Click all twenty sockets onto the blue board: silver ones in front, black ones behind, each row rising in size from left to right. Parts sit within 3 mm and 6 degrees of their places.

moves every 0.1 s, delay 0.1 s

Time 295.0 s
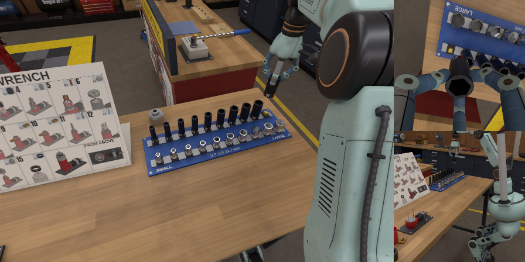C549 R569593391499600499400499493030t500478646i519512646m480512645e554528304

R509542508501499499500
R502541502
R499531499
R499521499
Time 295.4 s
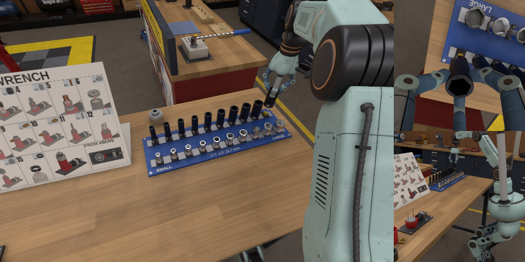C549 R573610394499600499400499491030t500478646i519512646m480512645e557534310

R499510500
hold
hold
hold
hold
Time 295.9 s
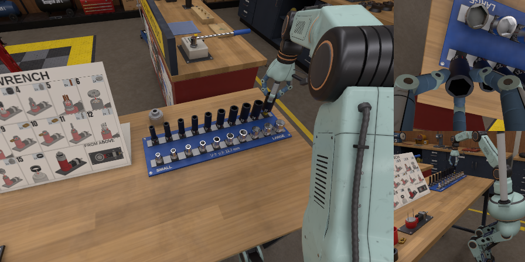C549 R572615394500600500400500491030t500478646i519512646m480512645e556534310

hold
R500501499500499500500
R500502498500498500500
R501503497500498500500
R501503497500498500500
R500504498i473481481m529487481
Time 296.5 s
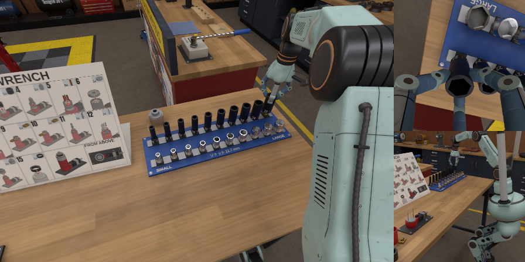C549 R573616393500600500401500489030t500478646i519512646m480512645e556534310

R500504500
R500504500
R500504500
R500504500
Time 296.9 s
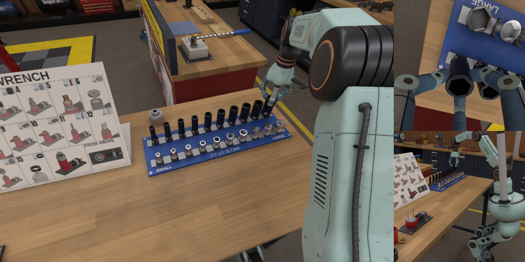C549 R573618393500600500401499488030t500478646i520512646m481512645e557534310

R500505500
R500504500
R500504499
R500505499
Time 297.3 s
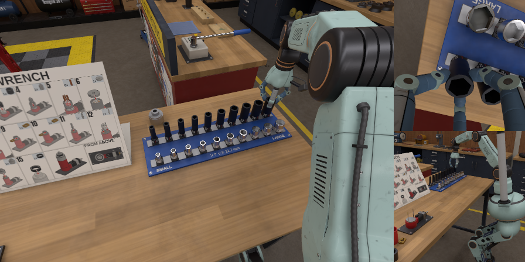C549 R573620393500600500401499488030t500478646i520511646m481512645e557535311

R500507500
R500509500i472483482m528486483
R500511500
R500513500
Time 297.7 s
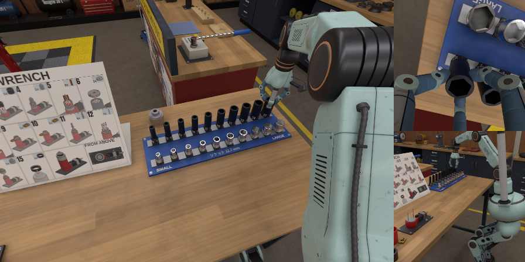C549 R573621394500600500401500488029t500478645i520512645m481512644e557535311

R500499501500500500500m526483483
R500499500
hold
hold
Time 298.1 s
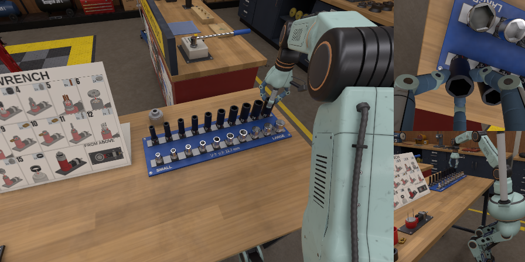C549 R573621393500600500401500488030t500478645i520512645m480512645e556535311

hold
hold
R500499499499500500500
R500497499
Ri472483481m528484482
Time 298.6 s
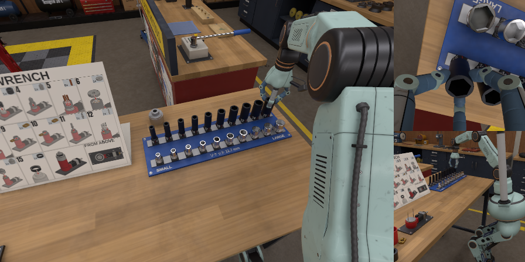C549 R573621393500600499401500487030t500478645i520512645m480512645e557535311

hold
hold
R500498499
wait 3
R500499499t500514494i482489491m518490491
R500497499t500503499i497498499m503498499
R501489499t500498500i501501500m499501500
R501478499t500497500i503502500m497502500
R500464499501500500500t500492500i507504500m494503500
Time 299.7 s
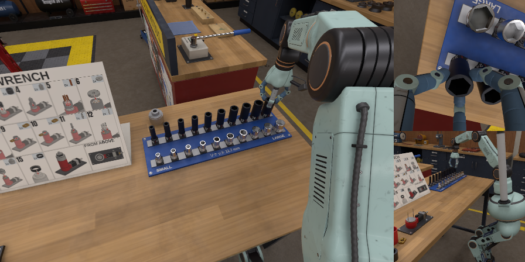C549 R573619393500600499401500487033t500476646i521512646m479513646e557535311

R500456498t500479500i519510500m482510500
R503454490t500474501i523513501m478512501
R506457480
R511469467500500500500
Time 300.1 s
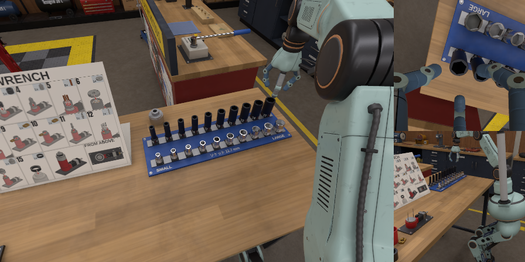C549 R573602391500600500401500487067t500458646i535521647m465521646e556530306

R514484457m496502500
R516492451m498501500
R516495451
R515497455
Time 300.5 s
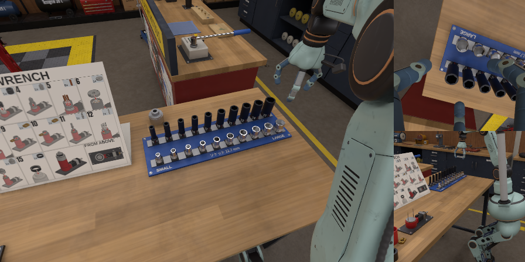C549 R579593374500600501401500487089t500448647i545526647m455526647e555519291

R513498461
R509499471
R506499481
R503500491
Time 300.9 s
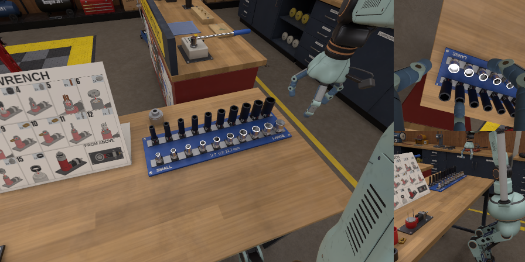C549 R584591358499600501401500487089t500448647i545526647m455526647e552512277

R501500497
hold
hold
hold
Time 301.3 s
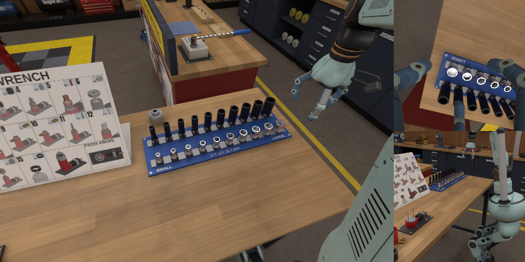C549 R585591355500600501401500487089t500448647i545526647m455526647e552511276

hold
hold
hold
hold
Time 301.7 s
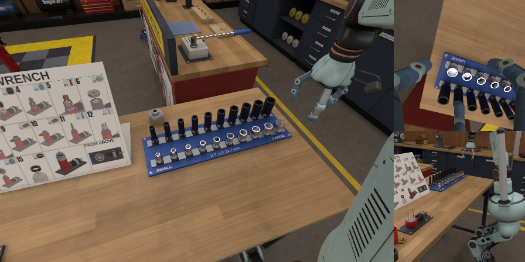C549 R585591355500600500401500487089t500448647i545526647m455526647e552511276

hold
hold
hold
hold
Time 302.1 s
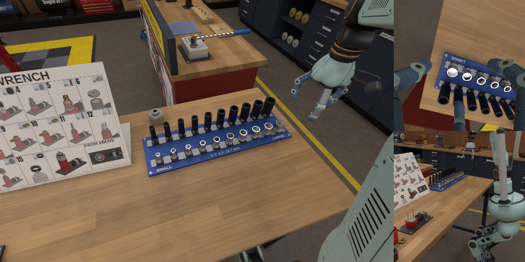C549 R585591355500600500401500487089t500448647i545526647m455526647e552511276

done
